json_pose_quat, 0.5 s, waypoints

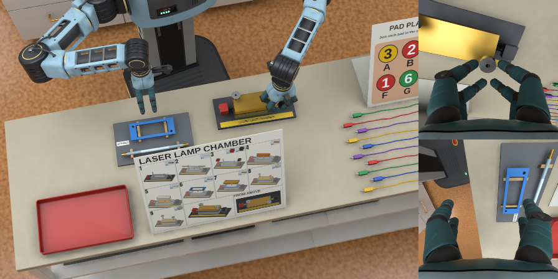R 348 -196 935, 1 0 -100, 98 -21 1, 112, tips 19 -66 131, 19 66 131, -19 66 131, -19 -66 131. L 522 179 893, 0 0 -100, 0 100 0, 31, tips 18 23 131, 19 -24 131, -19 -10 127, -19 11 128. Base. Camera 1239 -310 2625, -36 13 -92, 36 93 -1
{"right": {"position": [0.348, -0.196, 0.935], "rotation": [0.002, 0.776, 0.630, 0.003], "gripper": 0.112, "thumb": [0.019, -0.066, 0.131], "index": [0.019, 0.066, 0.131], "middle": [-0.019, 0.066, 0.131], "ring": [-0.019, -0.066, 0.131]}, "left": {"position": [0.522, 0.179, 0.893], "rotation": [0.000, -0.002, 1.000, 0.000], "gripper": 0.031, "thumb": [0.018, 0.023, 0.131], "index": [0.019, -0.024, 0.131], "middle": [-0.019, -0.010, 0.127], "ring": [-0.019, 0.011, 0.128]}, "base": [0.000, 0.000, 0.000]}

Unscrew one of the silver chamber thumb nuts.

{"left": {"position": [0.509, 0.161, 0.892], "rotation": [-0.001, 0.612, 0.791, 0.000], "gripper": 0.035, "thumb": [0.018, 0.027, 0.131], "index": [0.019, -0.026, 0.131], "middle": [-0.019, -0.025, 0.131], "ring": [-0.019, 0.025, 0.131]}, "base": [0.001, -0.001, 0.001]}
